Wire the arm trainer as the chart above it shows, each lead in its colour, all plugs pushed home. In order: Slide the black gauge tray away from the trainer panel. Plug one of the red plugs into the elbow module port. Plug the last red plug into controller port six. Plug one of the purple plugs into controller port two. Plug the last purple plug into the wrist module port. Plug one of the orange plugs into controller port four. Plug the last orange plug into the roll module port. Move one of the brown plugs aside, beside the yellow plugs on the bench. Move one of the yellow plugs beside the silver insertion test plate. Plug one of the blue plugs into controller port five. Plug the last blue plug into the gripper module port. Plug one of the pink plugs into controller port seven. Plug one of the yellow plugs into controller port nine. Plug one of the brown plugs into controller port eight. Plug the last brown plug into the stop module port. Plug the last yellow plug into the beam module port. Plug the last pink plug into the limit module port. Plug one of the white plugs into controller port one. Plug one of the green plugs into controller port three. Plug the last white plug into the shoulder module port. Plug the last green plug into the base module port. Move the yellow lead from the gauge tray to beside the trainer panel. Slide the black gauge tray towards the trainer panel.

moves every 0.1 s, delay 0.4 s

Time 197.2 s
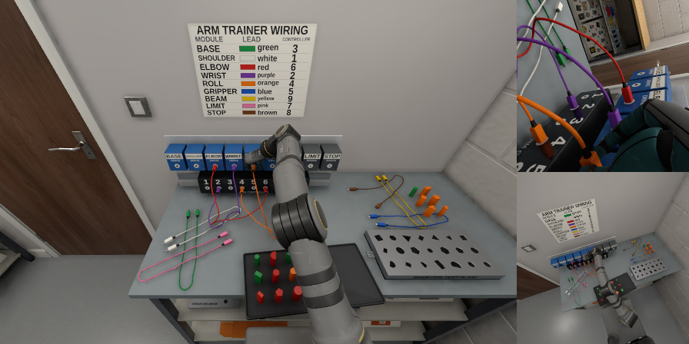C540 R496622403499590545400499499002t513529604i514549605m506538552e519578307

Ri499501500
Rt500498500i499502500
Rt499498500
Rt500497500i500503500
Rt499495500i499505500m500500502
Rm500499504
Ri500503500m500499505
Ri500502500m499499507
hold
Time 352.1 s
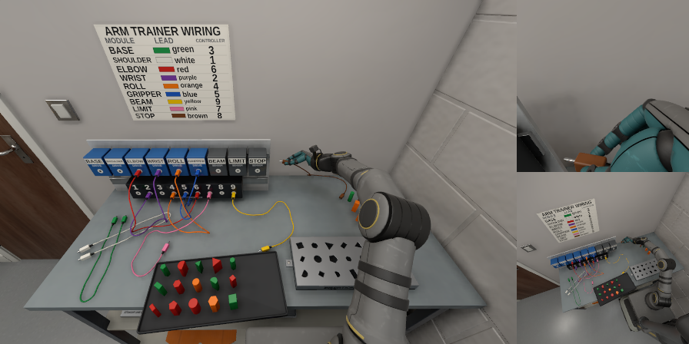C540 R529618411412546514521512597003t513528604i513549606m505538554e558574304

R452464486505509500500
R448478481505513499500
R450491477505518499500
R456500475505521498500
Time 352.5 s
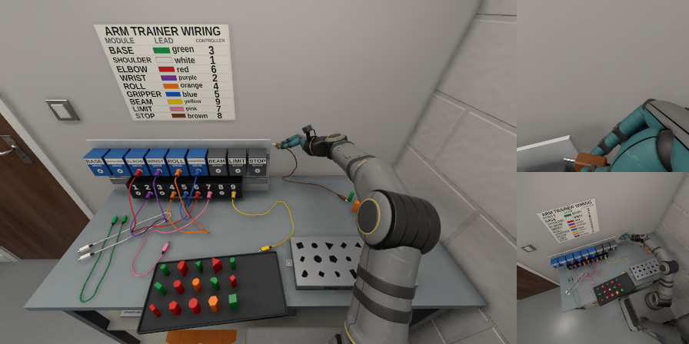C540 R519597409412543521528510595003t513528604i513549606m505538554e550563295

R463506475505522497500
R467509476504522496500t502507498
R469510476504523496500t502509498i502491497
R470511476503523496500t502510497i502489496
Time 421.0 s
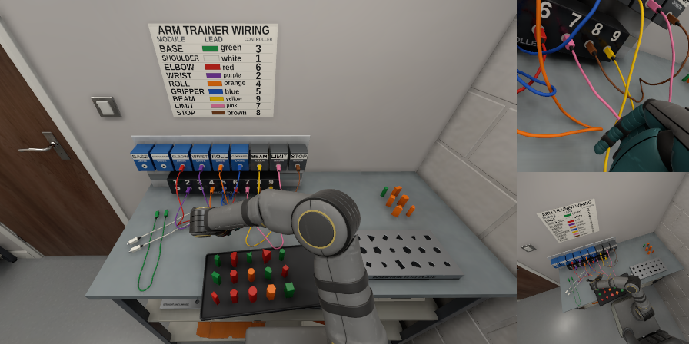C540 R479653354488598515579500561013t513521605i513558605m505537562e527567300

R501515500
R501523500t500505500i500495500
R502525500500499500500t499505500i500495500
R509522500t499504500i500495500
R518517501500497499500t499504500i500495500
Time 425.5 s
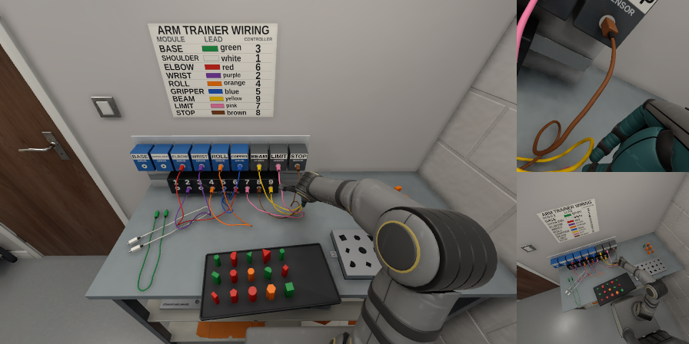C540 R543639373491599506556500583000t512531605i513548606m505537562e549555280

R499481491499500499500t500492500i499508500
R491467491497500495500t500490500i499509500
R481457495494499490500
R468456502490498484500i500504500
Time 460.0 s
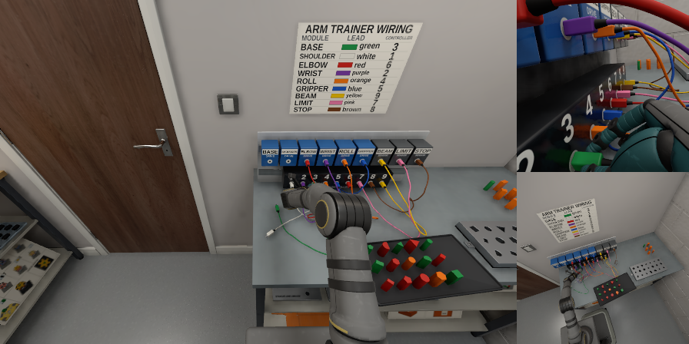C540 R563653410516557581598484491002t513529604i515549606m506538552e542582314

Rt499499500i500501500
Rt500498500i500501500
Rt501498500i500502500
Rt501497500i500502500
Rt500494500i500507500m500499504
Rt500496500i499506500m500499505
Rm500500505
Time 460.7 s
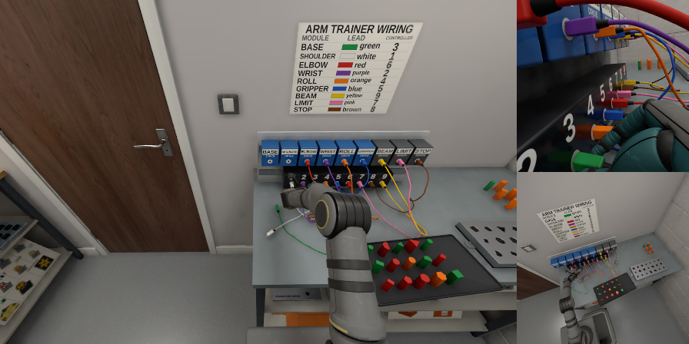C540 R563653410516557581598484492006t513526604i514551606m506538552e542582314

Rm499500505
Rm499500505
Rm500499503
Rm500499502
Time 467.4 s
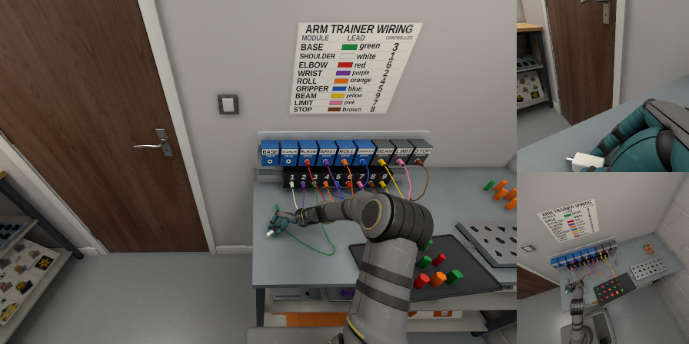C540 R513664361441572463446500584003t513527605i513549607m505537562e560575304

Rm500500497
hold
hold
R497490500500502497500m500500498
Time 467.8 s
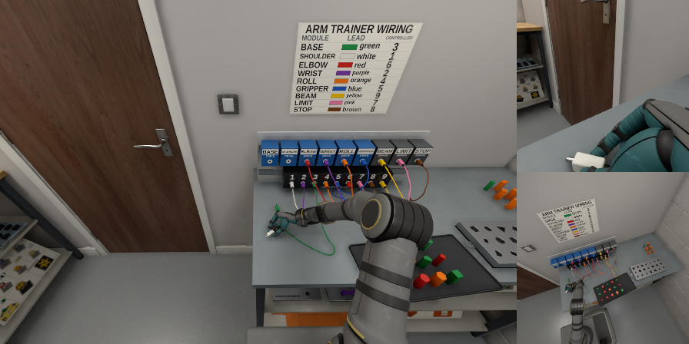C540 R513665361441572463446500584003t513527604i513549606m505537559e560575304

R494481500501504494500
R488478500503507490500
R485482500504509487500
R483487500504511485500
R483489500504512484500
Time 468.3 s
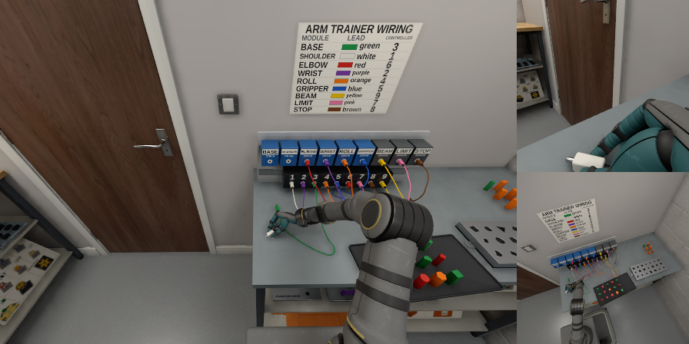C540 R513664361441572463447500585003t513527604i513549606m505537557e560575304

R483490501504513484500
R484491501503514484500
R487490502503515486500
R490489503503516487500
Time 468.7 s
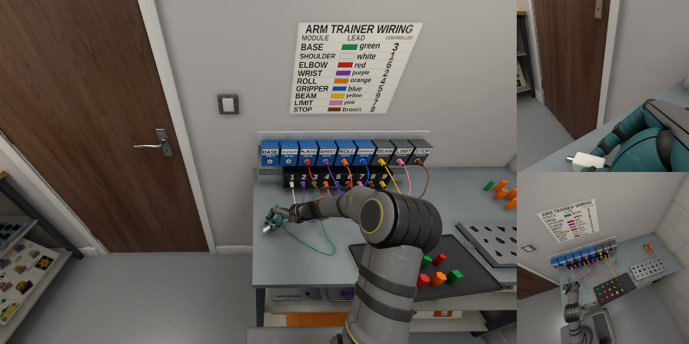C540 R509658361448581471455504589003t513527604i513549606m505537556e554566298

R494488505504518490500
R497487507506519492500
R500487510508519495500t501507498m500500499
R502487511510518496500t501506498i501494498
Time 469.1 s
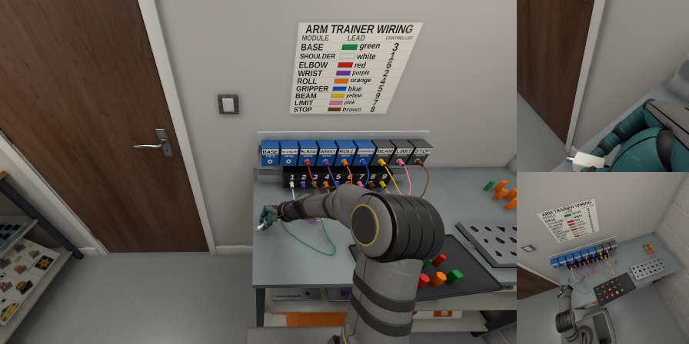C540 R504655362461590482472507596003t513527604i513549606m505537556e544559289

R503488512511517497500
R503489512511517496500
R504489513512517496500
R504488514512517496500e501500501
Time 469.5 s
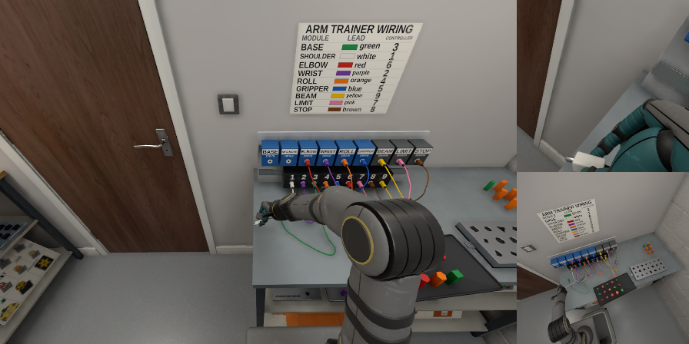C540 R503652364466594494491504600003t513527604i513549606m505537555e540556285

R505488515511517496500
R505488515510518496500
R505487515509519496500
R506486515507519497500
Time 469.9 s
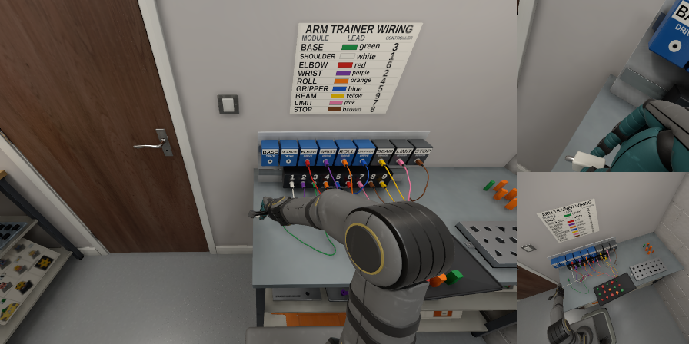C540 R504648369472595514513489599003t513527604i513548606m505537555e540555283

R507485515504520499500
R509485515502520501500
R511483514500520504500
R513483513499520506500
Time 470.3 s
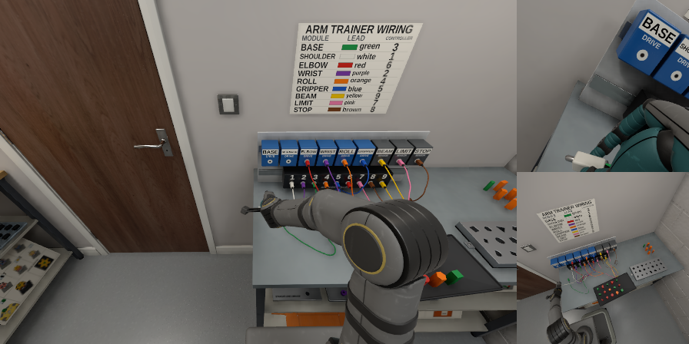C540 R506644375480594530532477592003t513527604i513548606m505537555e539556284

R514482512499519508500
R515483511500519509500
R516483511501518511500
R517483510501518512500
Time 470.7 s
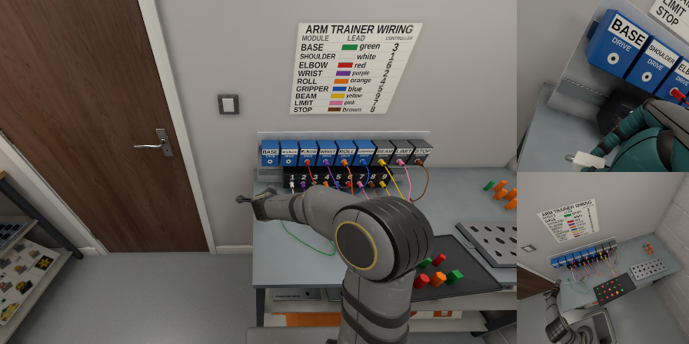C540 R509639380486593535552476582003t513527604i513548606m505537555e538557286

R518484510502517512500
R517485510503517511500
R517487510504517511500
R516488510505517510500
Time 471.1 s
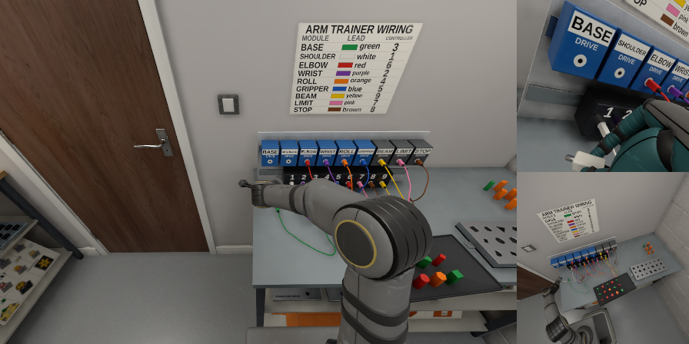C540 R513634383485591538568482571003t513527604i513548606m505537555e538557286

R516490511506518509500
R515490511506518508500
R514492511507519507500
R513493511507519506500
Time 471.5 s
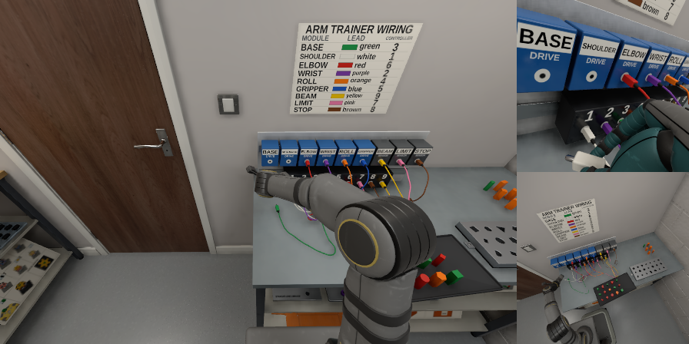C540 R519628387480587545584491554003t513527604i513548606m505537555e539557286

R512495511508519505500
R512496511508519504500
R511496511508519503500
R511496512508519502500
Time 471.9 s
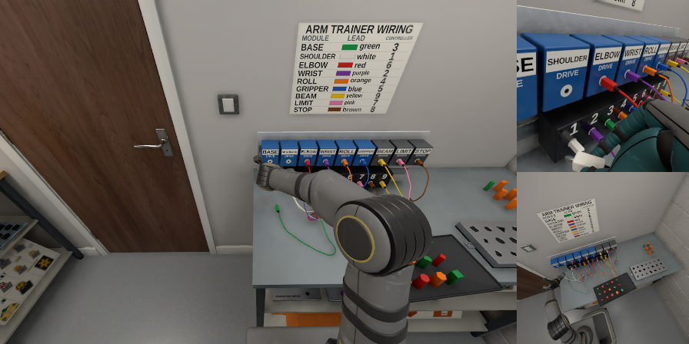C540 R524625390483582555594496535003t513527604i513548606m505537555e539558289

R511497514508519502500
R510498517508518501500
R508498522506515501500
R506499524504510500500t502506498
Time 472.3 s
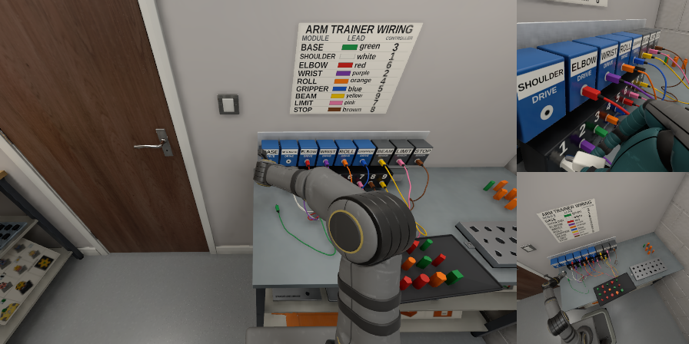C540 R527624394491577563599498516003t513527604i513548606m505537555e538560292

R503499519t502508498i501493498
R502500511501502500500t501509498i501492497m500501499
R501499504t501510497i502490496
Rt500506499i501494498
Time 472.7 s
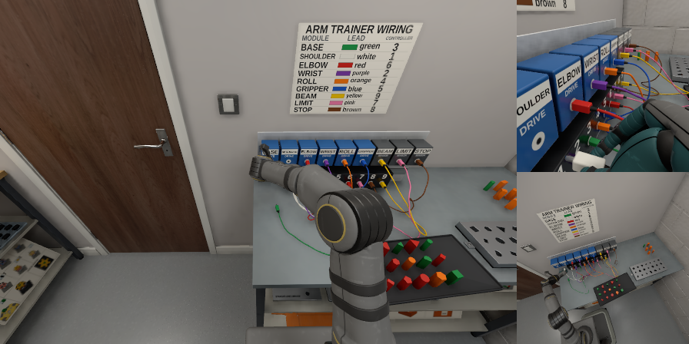C540 R531623399503571570600500496003t513527604i513549606m505537555e536565299

R501499500501500500500
hold
Rm500499501
hold
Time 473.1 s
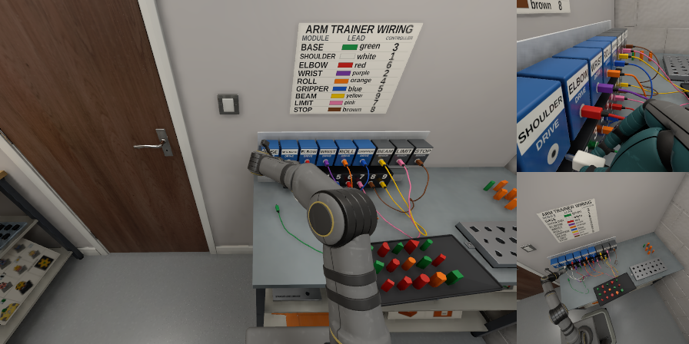C540 R532623404507570571600500491003t514528604i513548605m505538554e535569303

hold
hold
hold
hold
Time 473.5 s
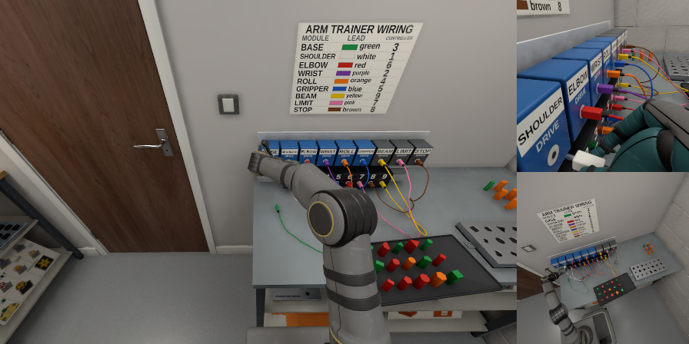C540 R532622404507569572600500491003t514527605i513549605m506538554e535569303

hold
hold
hold
hold
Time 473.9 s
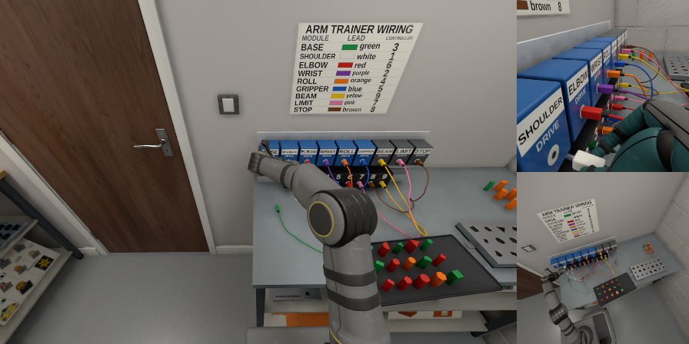C540 R532622404507569572600500491003t514527605i513549605m506537555e535569303

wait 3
R500499500499500501500
R501499502497500501500
R501498504494499501500
R502498506491499501500
R502498507490499501500
R502499507490500500500
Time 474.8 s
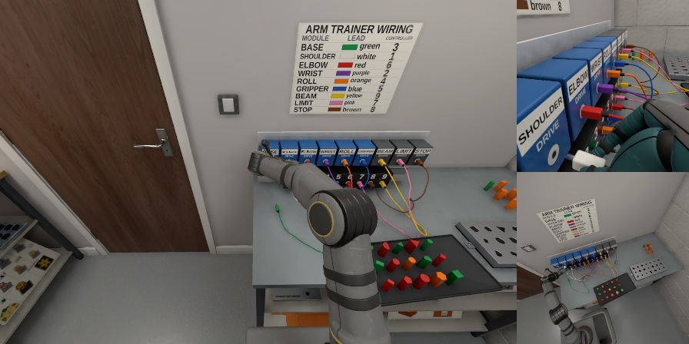C540 R531622404506570571600500491003t514527605i513549605m506537555e535569303

R501498506491499500500
hold
hold
hold
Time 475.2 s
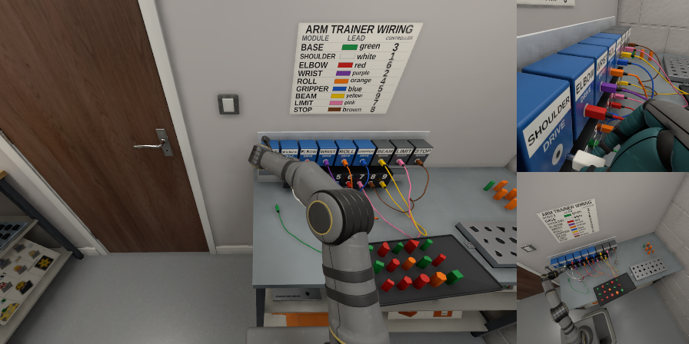C540 R532622406505577564600500492003t514527605i513549605m506537555e535572306

hold
hold
hold
hold
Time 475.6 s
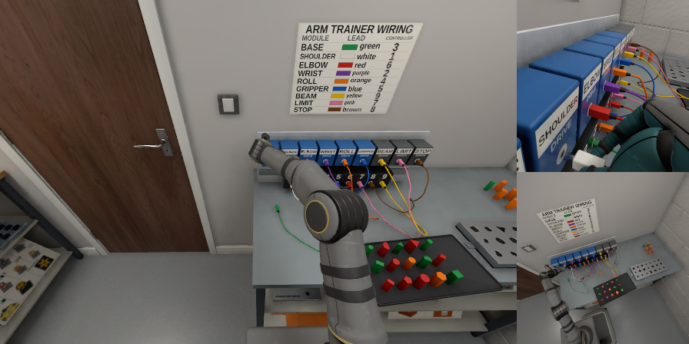C540 R532622407505580560600500493003t514527605i513549605m506537555e534574308

R501500501
R502501502
R502501503
R501501504
R501500505
R500500505
R501500504
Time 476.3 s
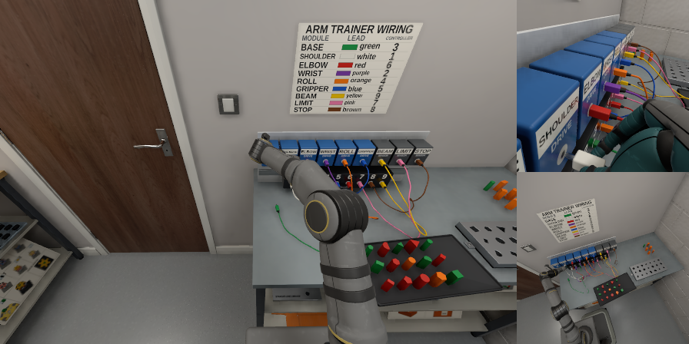C540 R532622407505580560600500493003t514527605i513549605m506537555e535574308

Rt501507498
Rt502508497i501492497m500500499
Rt502510497i501491497m500501499
Ri502489496m500501498
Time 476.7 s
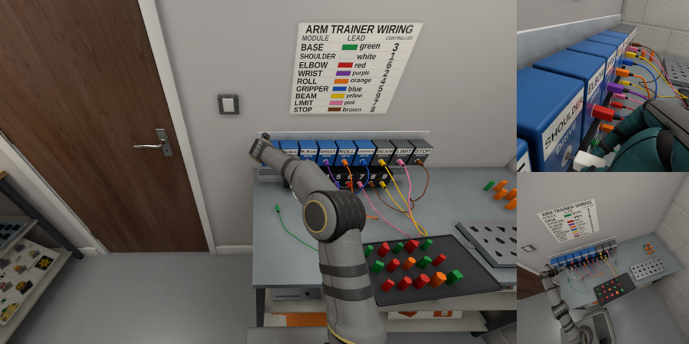C540 R532622408505580560600500493003t513528605i513549605m506537555e534576309

Rt502512496i502488496
Rt503513496i503487495
Ri502487495
Rt503519493i503480492
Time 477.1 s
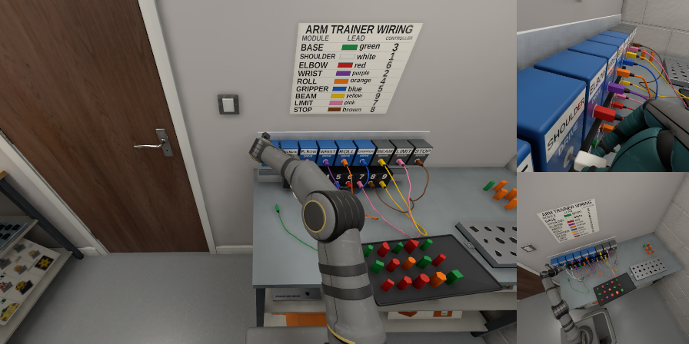C540 R532622409505580560600500493003t513528604i513549605m506538554e534576309

R499499502t504522490i504477489
R499499503t504523490
R499499504i504476488
R499500506
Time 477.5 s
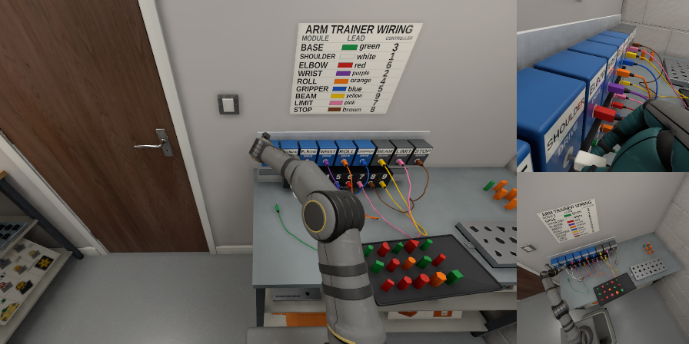C540 R532622409505580560600500493002t513529604i514549605m506538553e534576309

R499501507
R498501508
R498501508500500501500
R498501509
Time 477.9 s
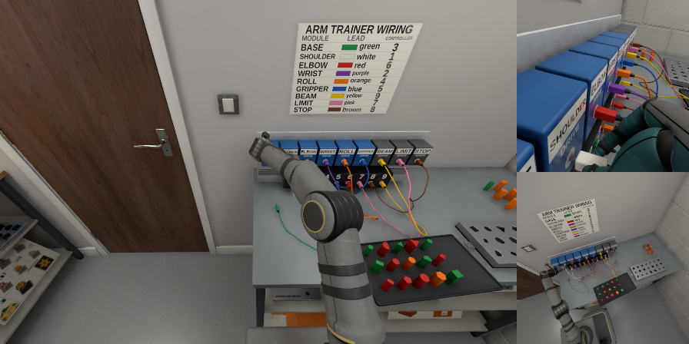C540 R532622409505580560600500492001t512530604i513549606m506538553e534576310

R499502509
R499503509t507521491
R499502508
hold
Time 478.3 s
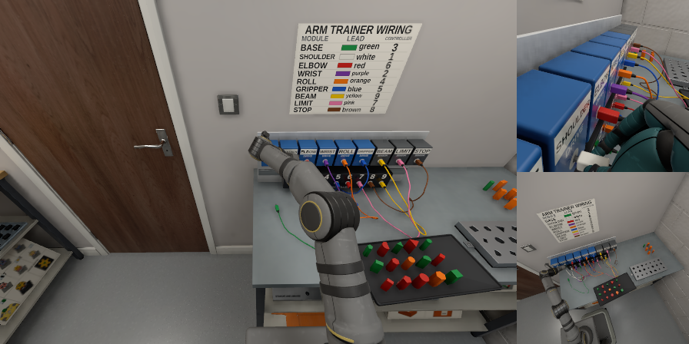C539 R532622411505580559600500492001t511530603i513549606m506538553e533578311

hold
hold
hold
R500500502
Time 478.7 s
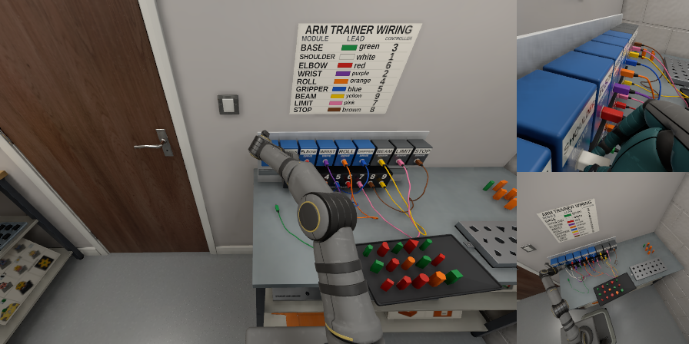C539 R532622412505580559600500492001t511530603i513549606m506538553e533579312

R501500499
R501499498
R501499498
R500499498
hold
R500499500
R500499502
